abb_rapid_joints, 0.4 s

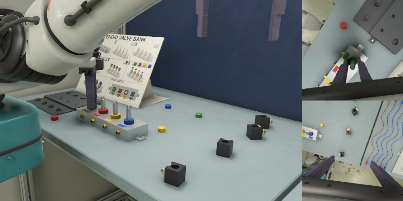R joints 163 63 -132 92 -61 115 -156, 360 -420 309, 0 0 -100, 0 -100 0, 128. L joints 97 30 -97 98 95 -86 -166, 462 113 41, 0 0 -100, 80 60 0, 30. Torso joints 357. Base. Camera -188 -635 339, 77 58 -28, 60 -80 1
T_ROB_R: MoveAbsJ [162.7,63.3,-131.8,91.8,-60.6,115.1,-156.2], vmax, fine, tool0;
T_ROB_R: g_MoveTo 128.0;
T_ROB_L: MoveAbsJ [96.5,30.4,-96.5,97.8,95.2,-86.0,-166.0], vmax, fine, tool0;
T_ROB_L: g_MoveTo 30.3;
Set_torso [357.0];
Set_base [0.0,0.0,0.0];

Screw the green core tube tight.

T_ROB_L: MoveAbsJ [96.5,30.4,-96.5,97.8,95.2,-86.0,-165.0], vmax, fine, tool0;
T_ROB_L: g_MoveTo 45.3;
